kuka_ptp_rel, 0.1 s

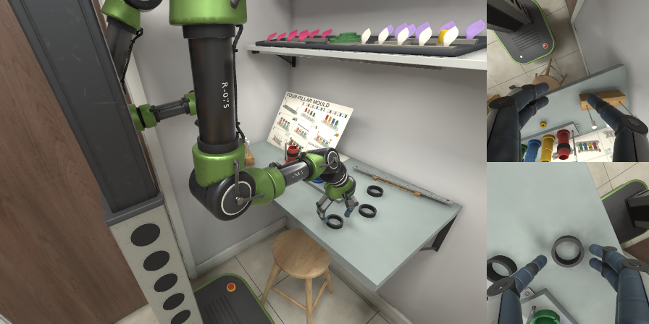R joints -7 -12 94 -27 -49 -136, 435 -217 899, 0 0 -100, -90 43 0, 64, tips 0 -41 146, 12 40 147, -12 40 147. L joints -8 -39 133 -41 -77 -104, 271 270 1036, 10 3 -99, 46 89 7, 56, tips 0 37 145, 12 -36 147, -12 -37 147. Torso joints 841. Base. Camera -102 -568 1484, 42 74 -52, 84 -53 -8

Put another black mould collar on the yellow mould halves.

R: PTP_REL {A1 -0.04, A2 0.18, A3 -0.77, A4 -0.28, A5 0.50, A6 0.42}
R: GRIP(64.2)
L: GRIP(56.6)
